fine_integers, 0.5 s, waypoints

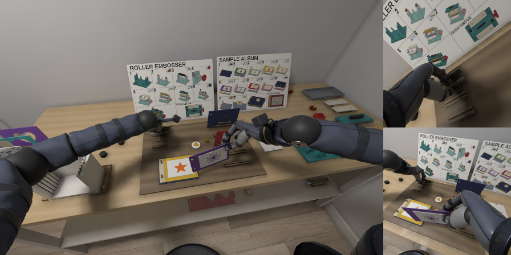R 423 -189 158, -1 53 -85, 100 -2 -3, 0, tips 15 38 124, 24 51 125, 6 54 125, -10 42 56, -22 42 51. L 644 52 34, 7 0 -100, -100 1 -7, 9, tips 15 -35 125, 24 -59 126, 7 -59 125, -10 -40 66, -22 -39 59. Base. Head -10 46. Camera 129 -14 574, 69 -12 -72, -17 -98 0
42273,-18876,15789,-19216,-18787,-5206,0,1460,3844,12365,2446,5131,12547,643,5383,12516,-1002,4205,5621,-2182,4156,5092,64448,5248,3415,-21696,22027,-819,933,1549,-3462,12466,2411,-5890,12552,673,-5899,12523,-1007,-4001,6606,-2167,-3880,5933,0,0,0,-1754,7987

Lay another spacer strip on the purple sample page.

45015,-12786,16237,-20017,-14745,-240,0,1667,5252,11831,2197,4335,12230,583,4759,12232,-957,4087,5722,-2112,4075,5157,64474,5217,3487,-21827,22042,-797,0,1552,-4433,12295,2345,-5217,12501,580,-5345,12448,-1011,-3993,6607,-2142,-3877,5930,-3,-1,0,-1757,7987
